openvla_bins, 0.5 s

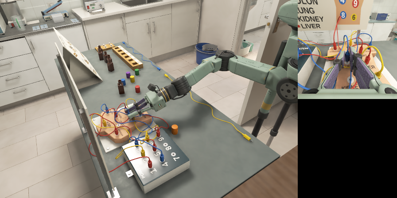R -75 61 816, -87 48 -7, -37 -56 75, 12. Base. Camera 611, -7 -79 -60

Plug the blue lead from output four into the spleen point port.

125 122 122 128 128 128 13 128 128 128
